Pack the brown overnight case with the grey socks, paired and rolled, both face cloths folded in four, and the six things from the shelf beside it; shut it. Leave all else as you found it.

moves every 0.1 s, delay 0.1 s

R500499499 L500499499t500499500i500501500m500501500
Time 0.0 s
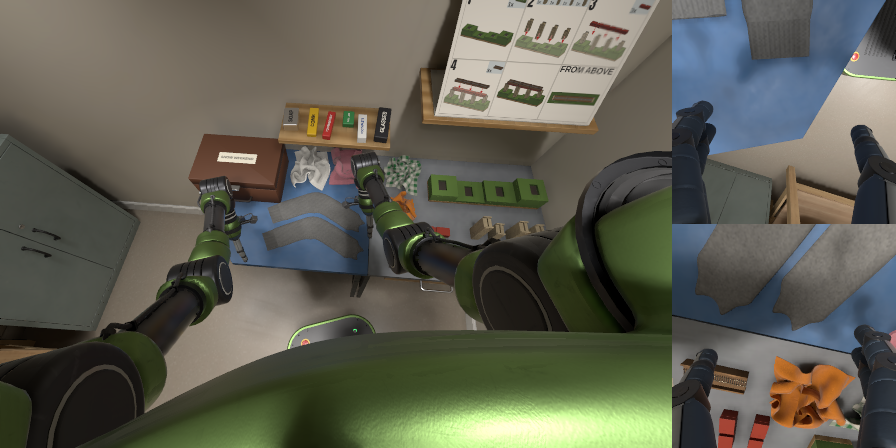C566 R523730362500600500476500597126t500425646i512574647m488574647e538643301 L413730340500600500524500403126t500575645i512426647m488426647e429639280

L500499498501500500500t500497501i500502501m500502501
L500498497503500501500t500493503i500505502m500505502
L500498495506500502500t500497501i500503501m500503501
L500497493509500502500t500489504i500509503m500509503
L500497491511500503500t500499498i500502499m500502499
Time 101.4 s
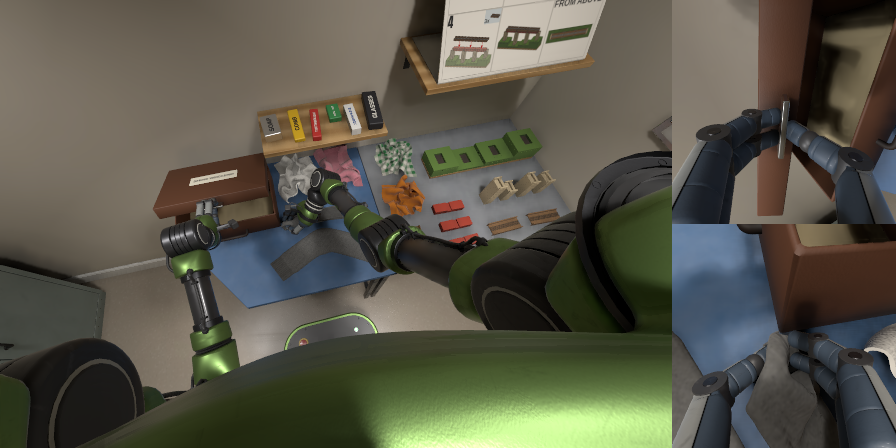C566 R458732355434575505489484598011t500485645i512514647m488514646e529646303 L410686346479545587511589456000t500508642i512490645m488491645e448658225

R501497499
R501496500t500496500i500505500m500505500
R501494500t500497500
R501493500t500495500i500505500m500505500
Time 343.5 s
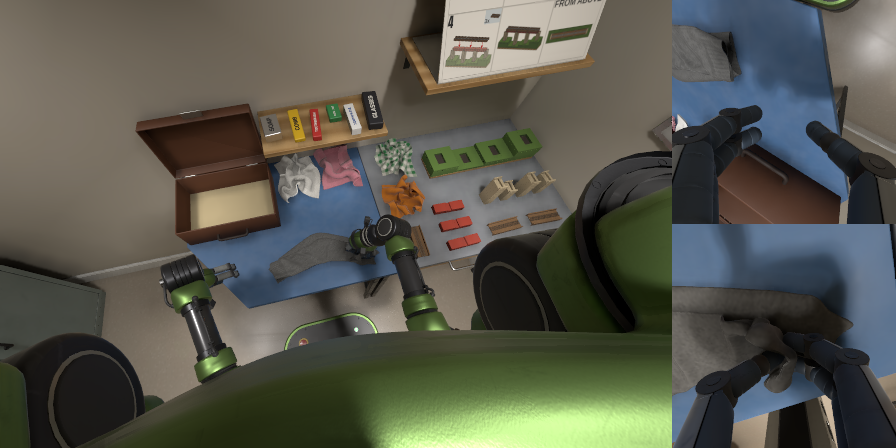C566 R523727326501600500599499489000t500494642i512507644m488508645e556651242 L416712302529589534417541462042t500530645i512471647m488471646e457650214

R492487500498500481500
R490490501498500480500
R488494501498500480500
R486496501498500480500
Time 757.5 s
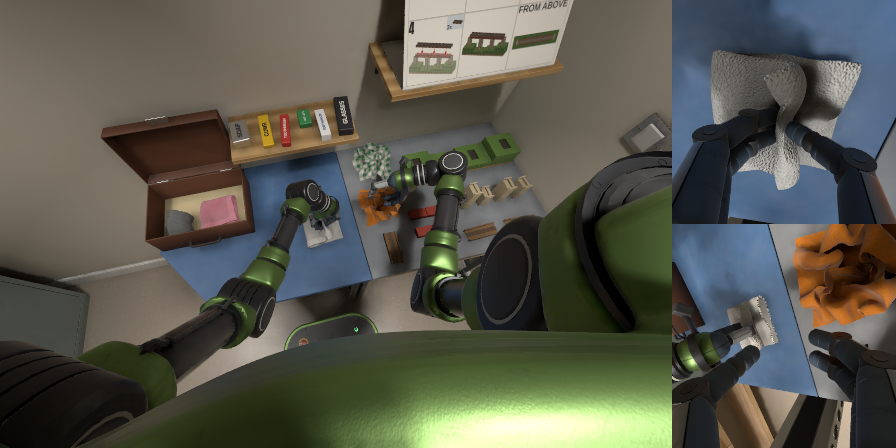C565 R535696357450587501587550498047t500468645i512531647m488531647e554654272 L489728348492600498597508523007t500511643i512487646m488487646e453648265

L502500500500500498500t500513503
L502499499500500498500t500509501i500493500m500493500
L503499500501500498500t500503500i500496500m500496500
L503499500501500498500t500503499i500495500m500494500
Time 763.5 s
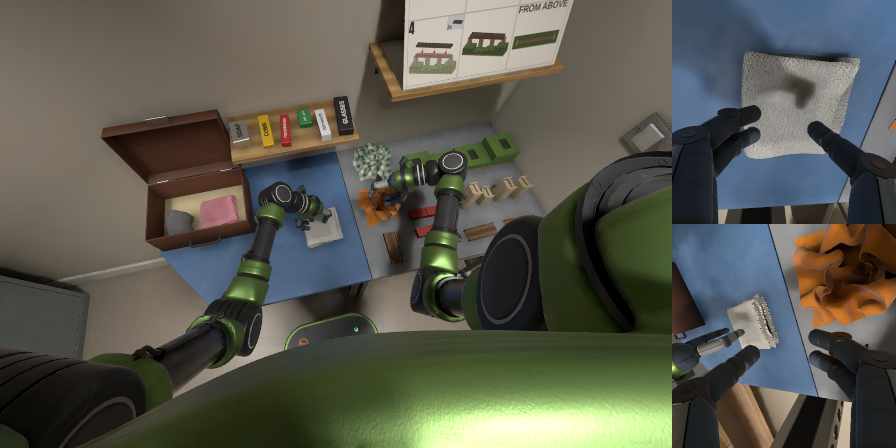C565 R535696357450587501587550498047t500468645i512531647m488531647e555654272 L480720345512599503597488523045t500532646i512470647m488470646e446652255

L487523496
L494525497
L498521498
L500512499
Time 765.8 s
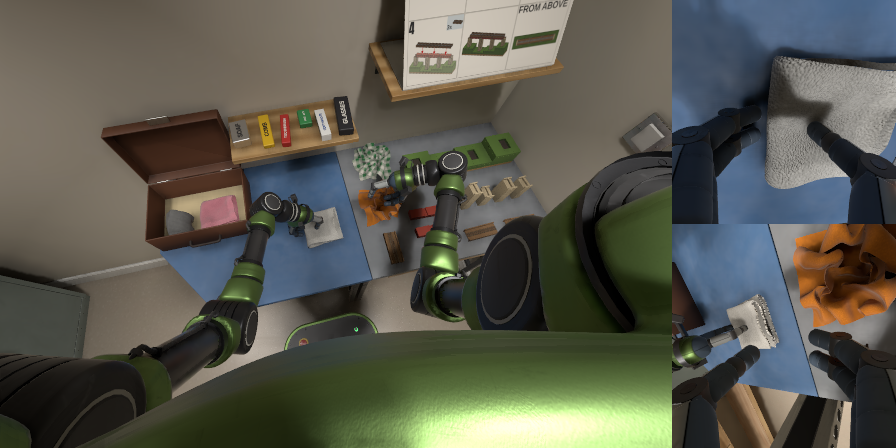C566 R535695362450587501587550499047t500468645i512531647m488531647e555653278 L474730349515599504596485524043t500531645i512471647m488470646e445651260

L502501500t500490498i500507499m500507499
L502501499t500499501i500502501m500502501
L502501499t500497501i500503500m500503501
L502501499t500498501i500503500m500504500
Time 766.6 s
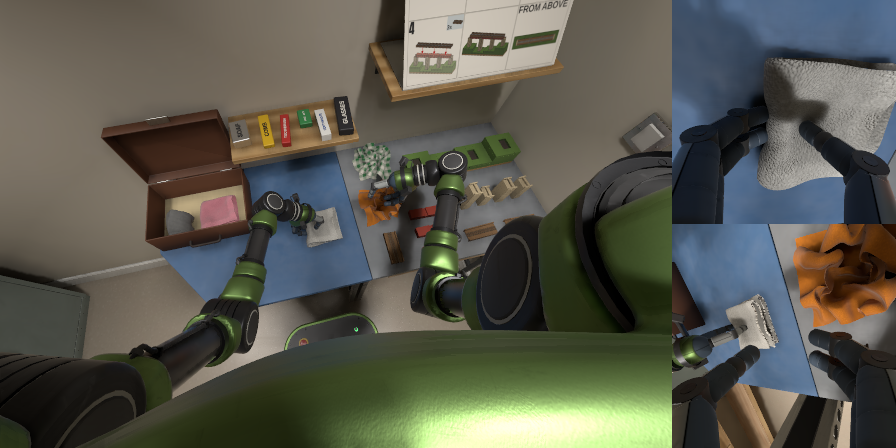C566 R535695362450587501587550499047t500468645i512531647m488531647e555653278 L476730350514599504596485524025t500522645i512480646m488480646e445651261

L502502499i500519493m500519493
Lt500482492i500515495m500517494
L501500499
L502501499t500482492m500517493
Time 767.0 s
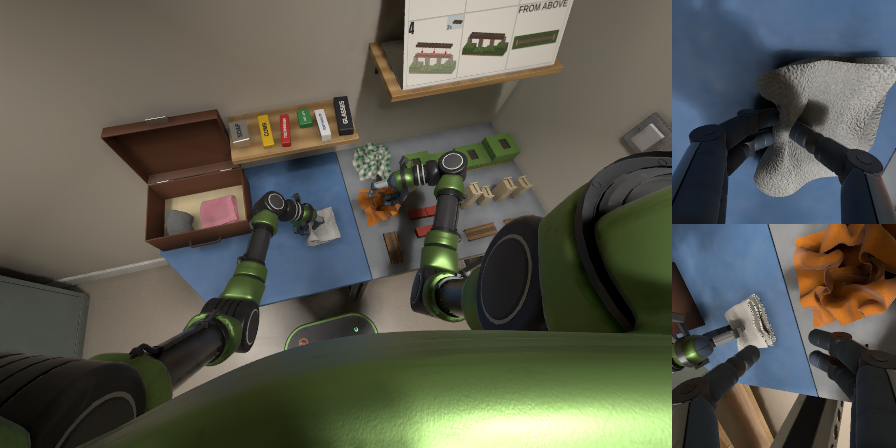C565 R535696357450587501587550498047t500468645i512531647m488531647e555654272 L477731345514599504596485523009t500512641i512488644m488485644e445652257

L503501499i500515494
Lm500518493
L502501499
Li500516494
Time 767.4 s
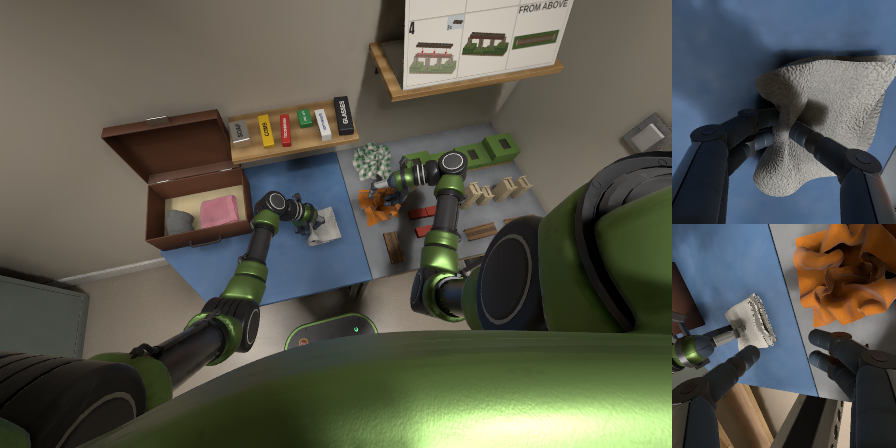C566 R535695362450587501587550499047t500468645i512531647m488531647e555653278 L477730350514599504596485524008t500512641i512488644m488486645e446651261

hold
Lt500481491
hold
hold
Li500516493m500518492
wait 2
L500494499501500499500
L500488499502500497500
L499479498503500495500
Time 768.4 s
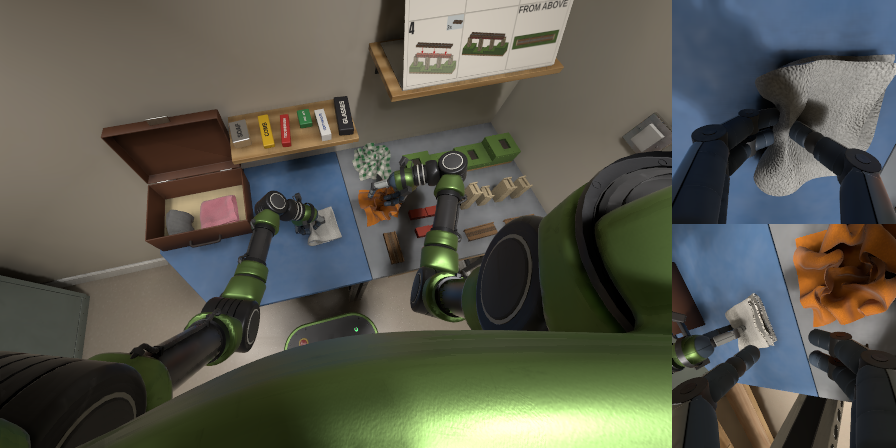C566 R535695362450587501587550499047t500468645i512531647m488531647e555653278 L477729350514599504596485524008t500512642i512489644m488486645e446651261

L498472498505500494500
L493465497505500493500m500518492
L488463496505501493500i500516493
L482462495505501492500t500480490
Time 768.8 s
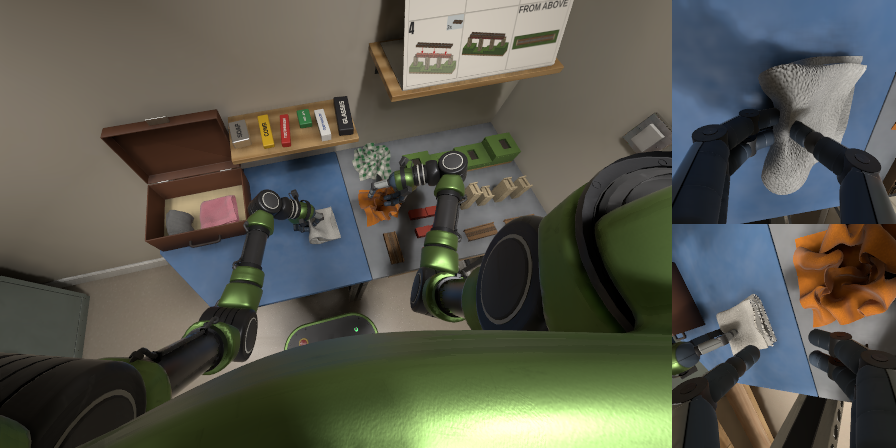C565 R535696357450587501587550498047t500468645i512531647m488531647e555654272 L477722345520598509595478522008t500512642i512489644m488486645e444653251

L477464494505501492500
L476464495505500494500
L476464495504500496500m500518492
L477464496504499498500
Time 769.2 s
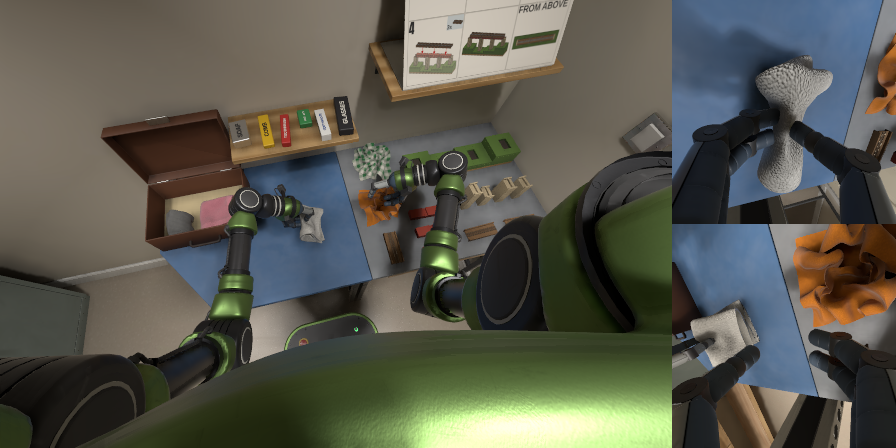C565 R535696357450587501587550498047t500468645i512531647m488531647e555654272 L470709344529595514593469520008t500513642i512489644m488486645e442654246

L477465496503499500500i500516493
L477465496503498501500
L477465497502498502500
L478467497502499502500
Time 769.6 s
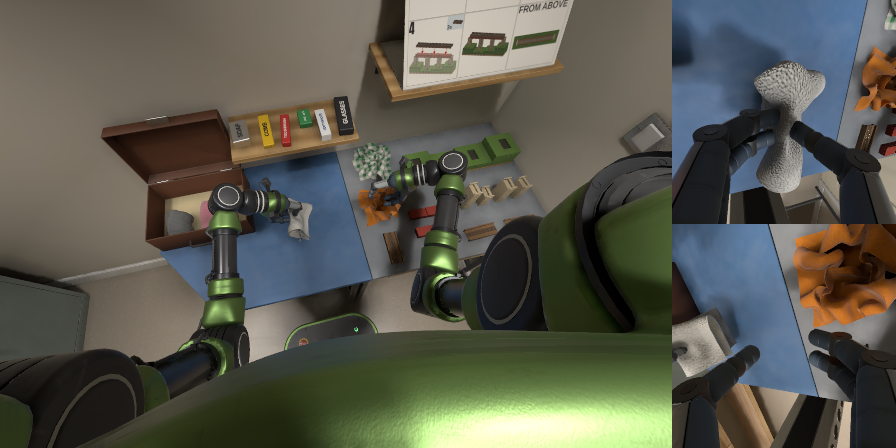C566 R535695362450587501587550499047t500468645i512531647m488531647e555653278 L462696347529594519592467521008t500513642i512490644m488487645e441654248

L479470498502499502500
L482475499502499501500
L486480499502499501500
L492488499
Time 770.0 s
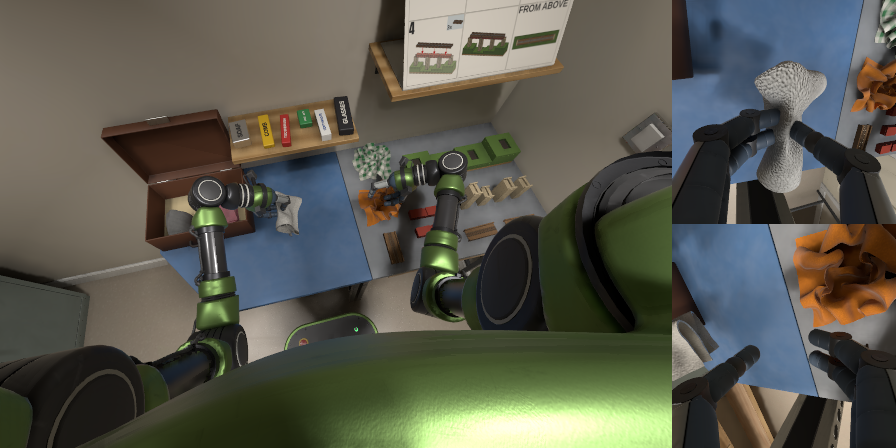C566 R535695362450587501587550499047t500468645i512531647m488531647e555653278 L455686347527594522593469521008t500513642i512490644m488487645e441654247

L496494499
hold
hold
hold
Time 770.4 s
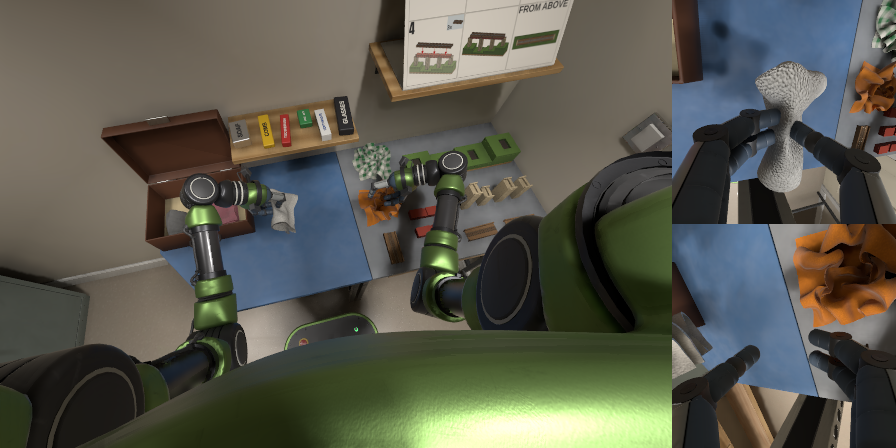C566 R535695362450587501587550499047t500468645i512531647m488531647e555653278 L453683347526594523593469521008t500513642i512489644m488487645e440654248

hold
hold
hold
hold
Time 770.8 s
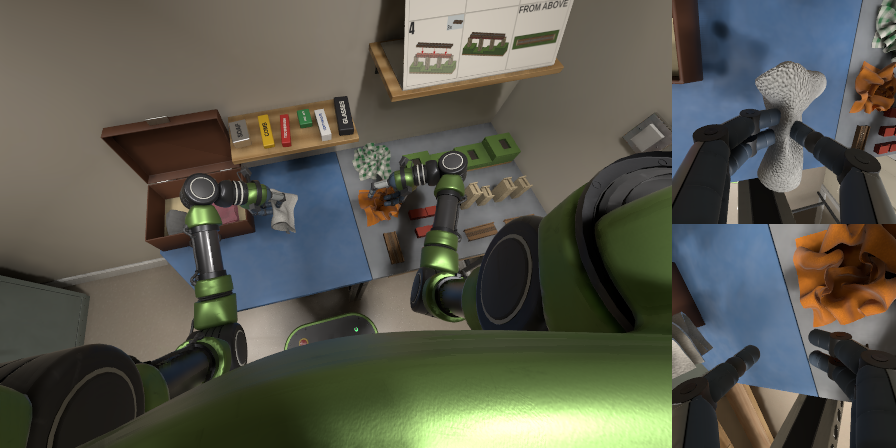C566 R535695362450587501587550499047t500468645i512531647m488531647e555653278 L453683347526594523593469521008t500513642i512489644m488487645e440654248

hold
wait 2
L493493498
L485487498501500501500
L475479499502499502500
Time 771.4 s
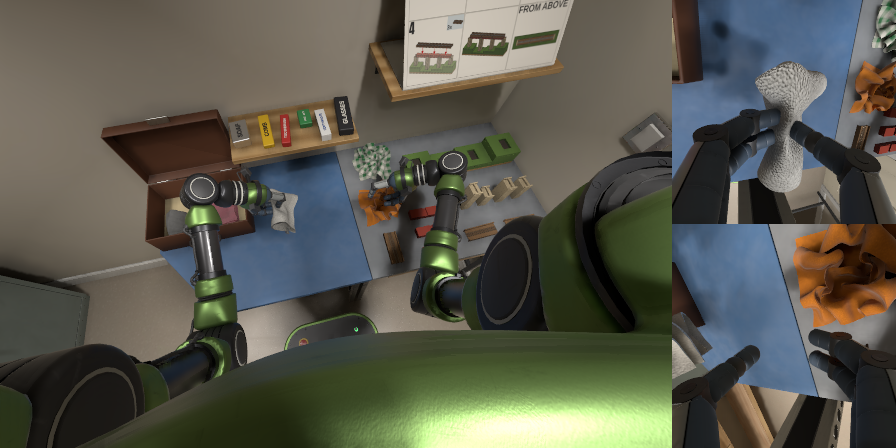C566 R535695362450587501587550499047t500468645i512531647m488531647e555653278 L453683347526594523593469521008t500513642i512489644m488487645e440654248

L467475499503499503500
L459474500504499504500
L454477501504500504500
L450483502503500504500
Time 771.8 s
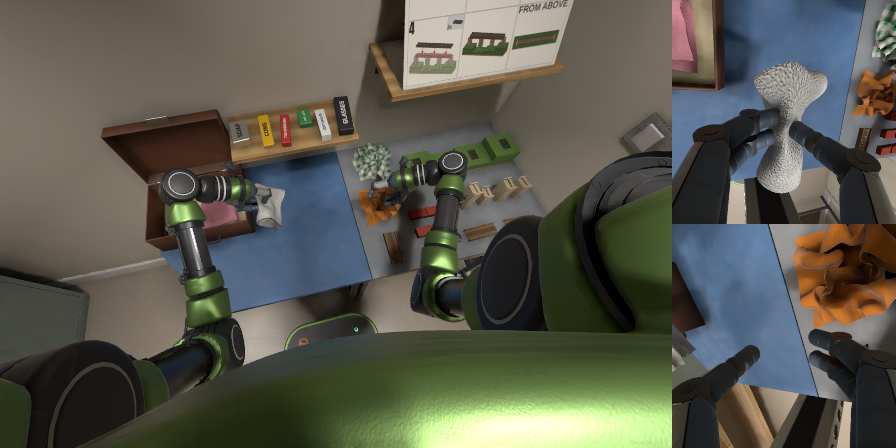C566 R535695362450587501587550499047t500468645i512531647m488531647e555653278 L443675347523594526593471521008t500513642i512489644m488487645e438653250

L447490503503499504500
L444494504
L443496505502499503500
L445497508502500503500
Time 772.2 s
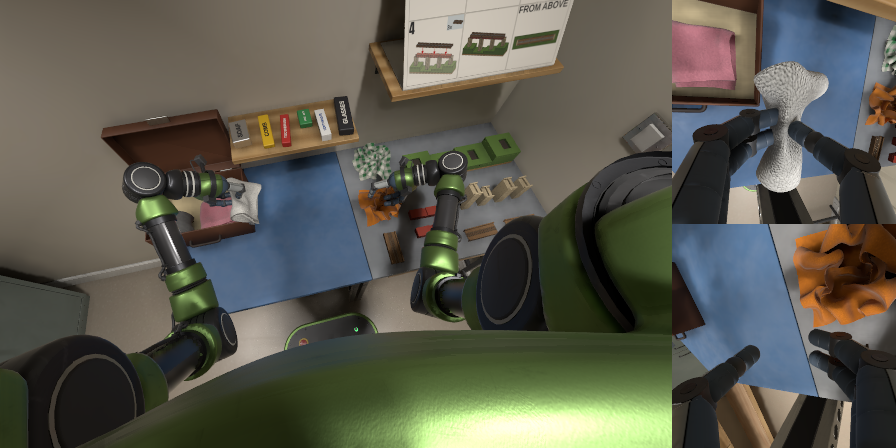C566 R535695362450587501587550499047t500468645i512531647m488531647e555653278 L425671348519594529594474521008t500512642i512489644m488487645e433652255

L449499512502500503500
L456502519501501502500
L464505524499502500500
L473506525498503500500
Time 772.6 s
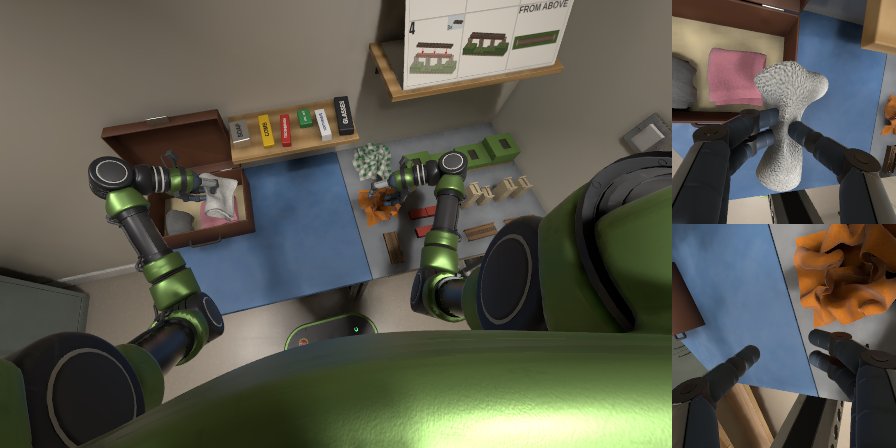C566 R535695362450587501587550499047t500468645i512531647m488531647e555653278 L407671352517594531595476520008t500512642i512489644m488487645e425649262

L480506522498503499500
L489504514
L495502506
hold
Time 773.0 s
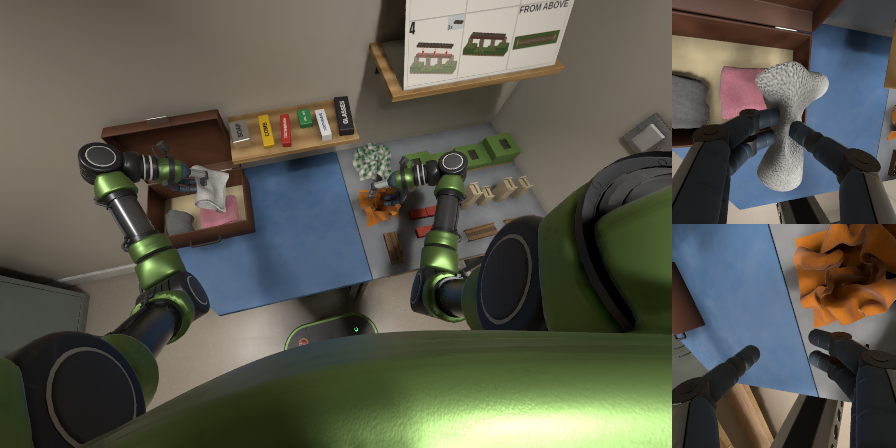C566 R535695362451587501587549499047t500468645i512531647m488531647e555653277 L399673360519594528595476518008t500512642i512489644m488487645e419644271

hold
hold
hold
hold
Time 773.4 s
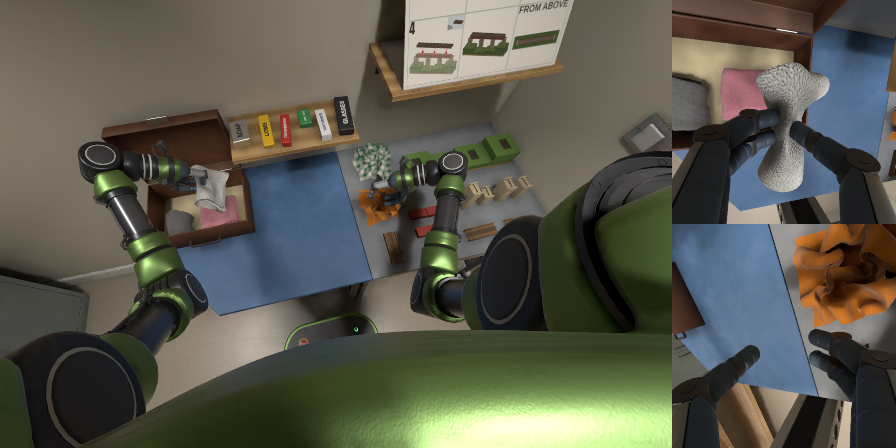C566 R535695362450587501587550499047t500468645i512531647m488531647e555653277 L399673361519594528595476518008t500512642i512489644m488487645e418643271

hold
L501499500
hold
hold
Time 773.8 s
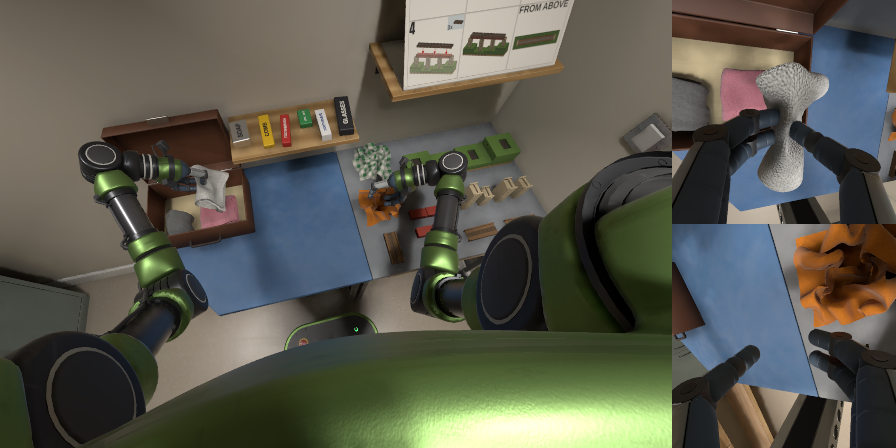C566 R535695362450587501587550499047t500468645i512531647m488531647e555653277 L399673361519594528595476518008t500512642i512489644m488487645e418643271

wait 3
R500500499
R500504499e500505502 L501504499e500505501
R500513499e500513502 L501512499e500513501
R501522499e500521502 L501522499e500521501
R501528499e500525502 L500529499e500525500
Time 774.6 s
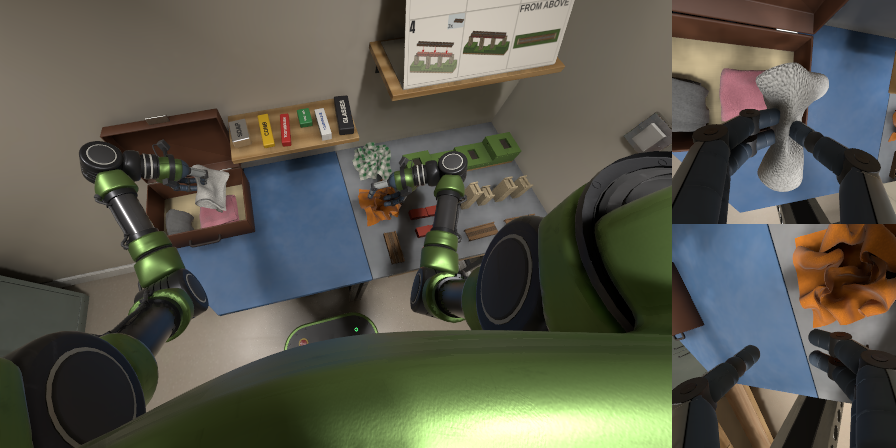C566 R535696362450587501587550499047t500468645i512531647m488531647e555654277 L399674361518594528595476518008t500512642i512489644m488487645e418644271

R500530499e500526502 L500531499e500526500
R500528499e500526501 L500528499e500526500
R500522499e500526501 L500521499e499525502
Re500519501 Le499518502
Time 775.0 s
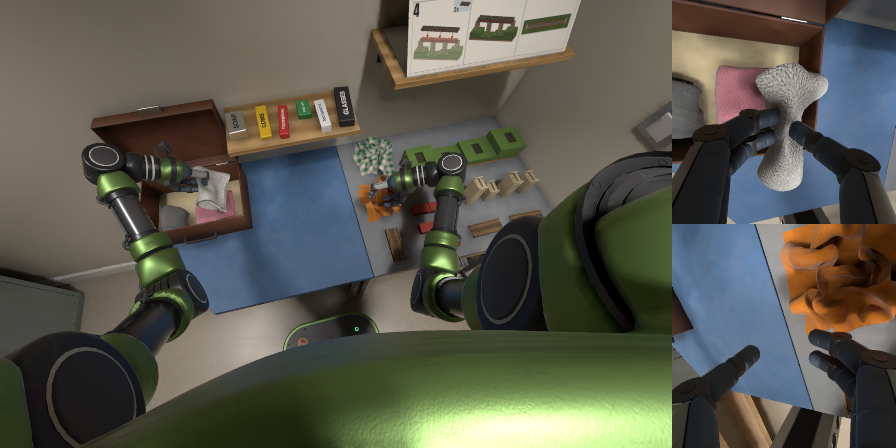C566 R536696362450587501587550499047t500468645i512531647m488531647e557653278 L400675362519594528595476518008t500512642i512489644m488487645e420643272

hold
hold
hold
hold
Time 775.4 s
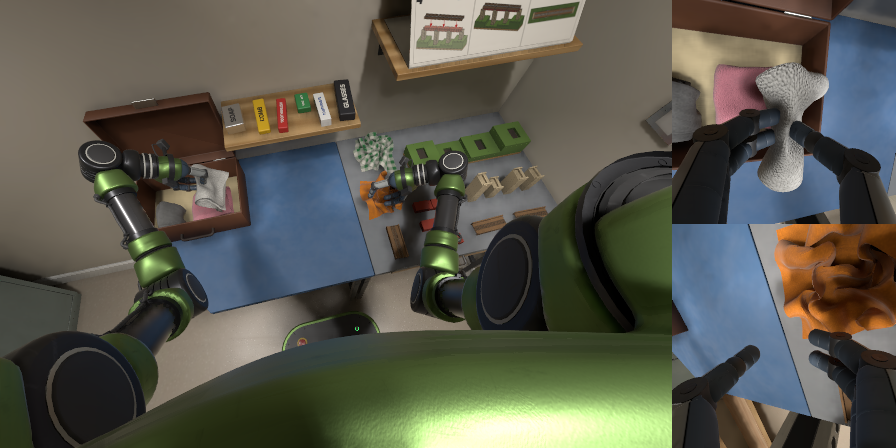C566 R537693362450587501587550498047t500468645i512531647m488531647e557652277 L401672362519594528595476517008t500512642i512489644m488487645e420642272

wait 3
R500500499 L504503501499501499500
L507506503497501497500
L511511505496501495500
L511516506494501493500
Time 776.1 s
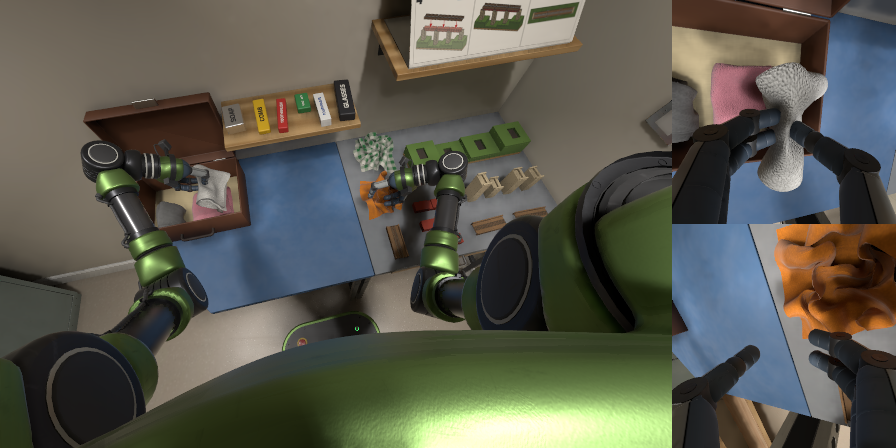C566 R537694362450587501587550498047t500468645i512531647m488531647e557652277 L402673362520594527595475517008t500512642i512489644m488487645e420642273

L508521506494501491500
L503524506493502490500
L498526504494501490500
L494525502495501491500
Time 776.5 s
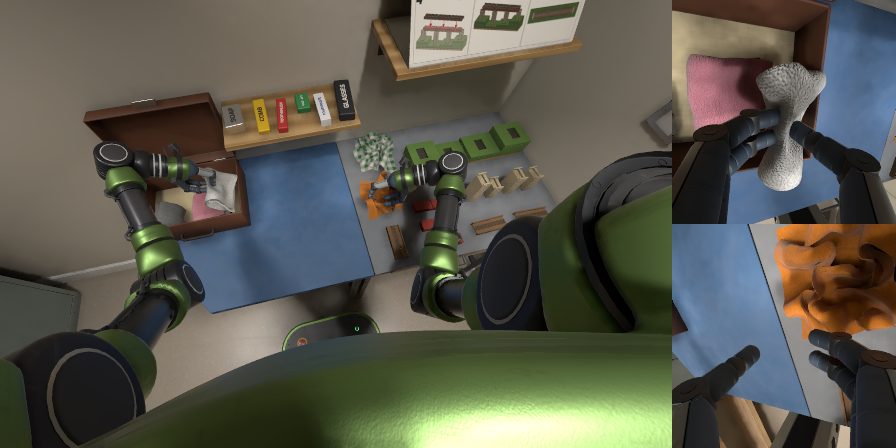C566 R537694362450587501587550498047t500468645i512531647m488531647e557652277 L405680364529594520593467518008t500513642i512489644m488487645e418639277

L489524499496500494500
L483522496497500496500
L479520494498500499500
L478518494498500500500
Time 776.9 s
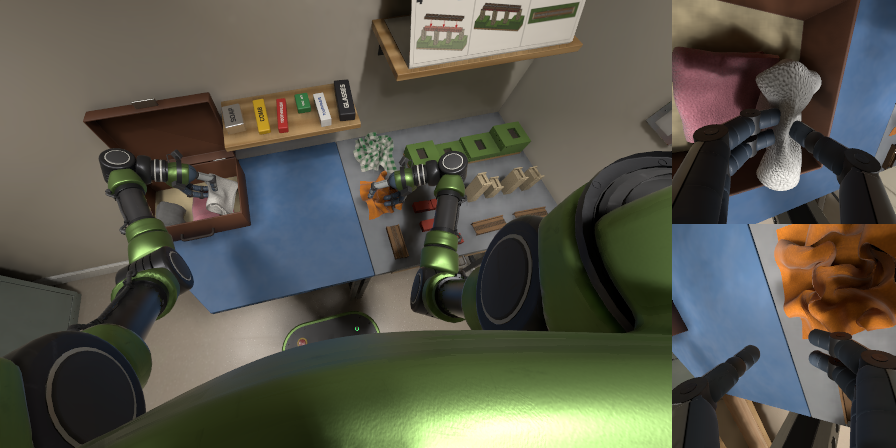C566 R537694361451587501587550498047t500468645i512531647m488531647e557652277 L402688365537592514590460520007t500513642i512490644m488487645e413634282

L479516494498500502500
L479514494499500503500
L483511495499500503500
L487508495499500503500
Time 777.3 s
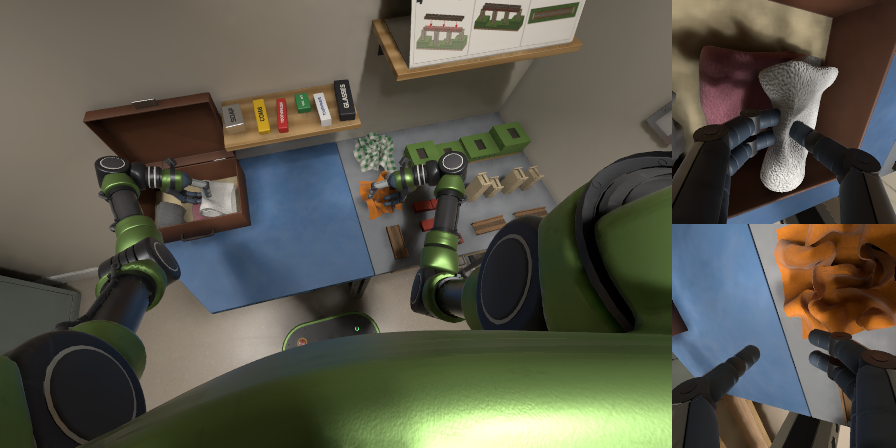C566 R537694362451587501587550498047t500468645i512531647m488531647e557652277 L394695363536592512590462520007t500513642i512490644m488487645e408630284

L492504496
Lm500518492
hold
L501499499
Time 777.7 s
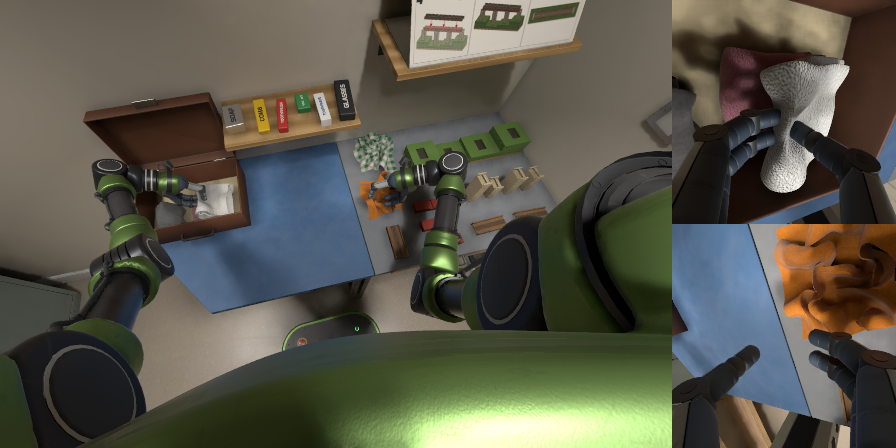C566 R537694361451587501587550498047t500468645i512531647m488531647e557652277 L390697362534593511591464521007t500513642i512490644m488487645e406628285

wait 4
L501498499
hold
hold
hold
L499501499500500501500
L497503498500500502500
L494506498499500504500
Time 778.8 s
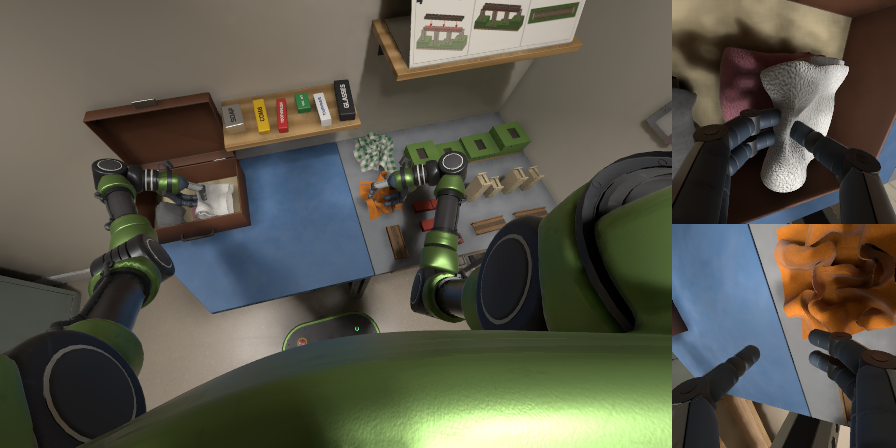C566 R537694362451587501587550498047t500468645i512531647m488531647e557652277 L390697362534594511591465521007t500513642i512490644m488487645e406628285

L493509498498500505500
L494511498498499506500
L496513498498500507500
L497513498498500507500
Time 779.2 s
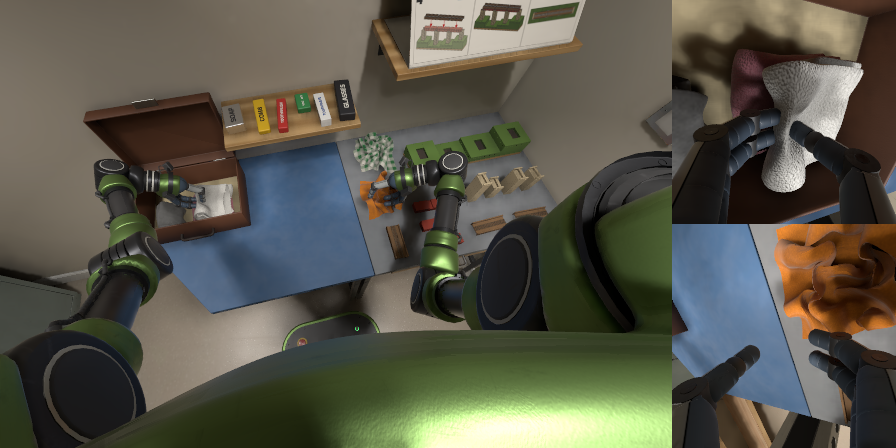C566 R537694362451587501587549498047t500468645i512531647m488531647e557652277 L388700362529595510593470522007t500513642i512490644m488487645e405627286

L498513498498500507500
L499511498498499506500
L500509498499499506500
L501505499m500519492
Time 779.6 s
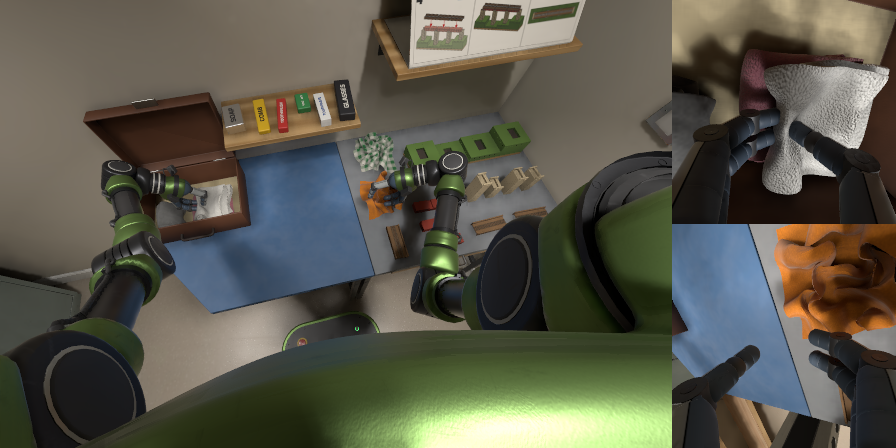C566 R537694362451587501587550498047t500468645i512531647m488531647e557652277 L387705361521598507595478522007t500512642i512489645m488486645e407628286

Lt500480490
hold
hold
L500500499t500482492i500515494m500517493
L499500499t500492498i500506498m500508497
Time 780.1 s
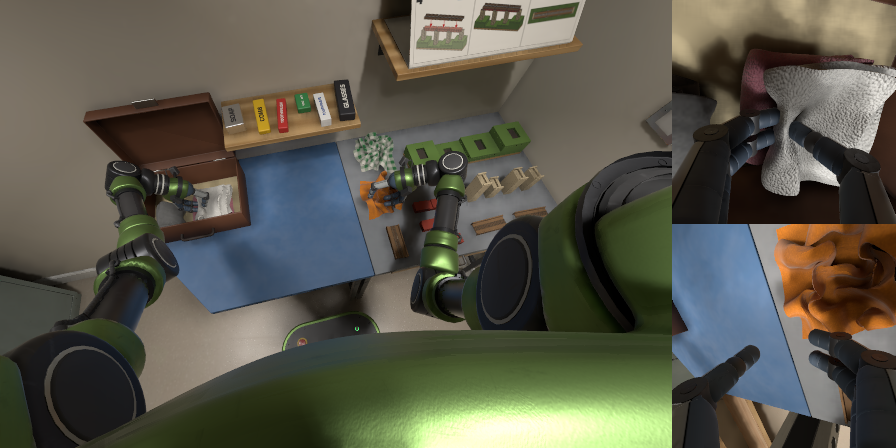C566 R537694362451587501587550498047t500468645i512531647m488531647e557652277 L387706361518598507595481523007t500512642i512489645m488486646e408629286

L498500498t500504502i500495501m500498500
Lt500510503i500491502m500493501
L498500498t500512502i500489501m500492500
Lt500510502m500494500
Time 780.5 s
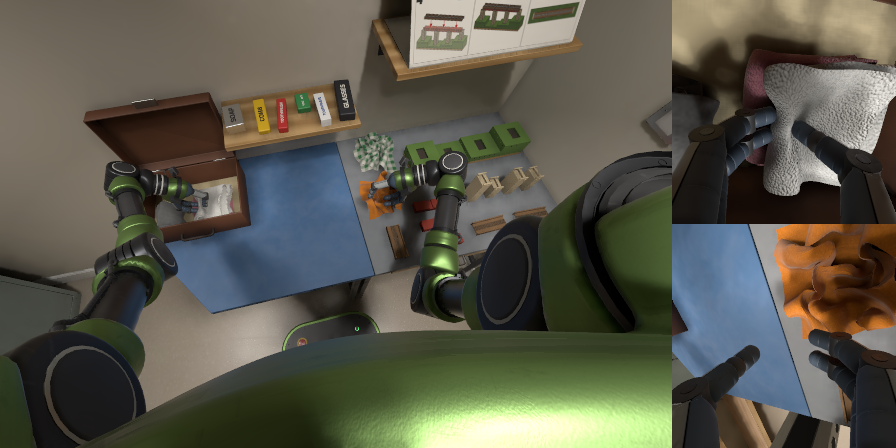C566 R537694362451587501587550498047t500468645i512531647m488531647e557652277 L386707361518598507595481523019t500518644i512483646m488481647e407628286

L498500499t500511501i500494500m500493500
L498500498t500510501i500496500m500496500
L498499498t500510501i500496500m500497500
L498499498t500509500i500495500m500496500
